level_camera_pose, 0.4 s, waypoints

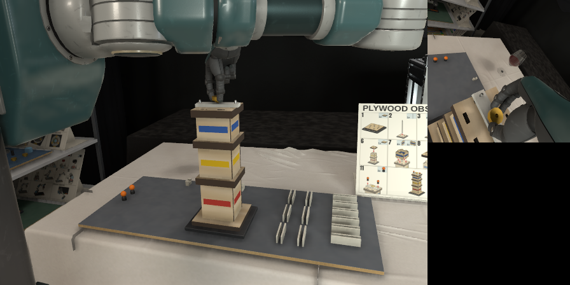R 2 139 859, 0 100 -1, -25 1 97, 19, tips 14 29 124, 25 63 125, 7 64 125, -10 43 56, -22 42 51. Base. Camera 498, -1 29 96, 100 5 0
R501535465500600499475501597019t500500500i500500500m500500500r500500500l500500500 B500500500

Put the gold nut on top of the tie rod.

R500535465500600500553501585004t503513496i498492498m500494498
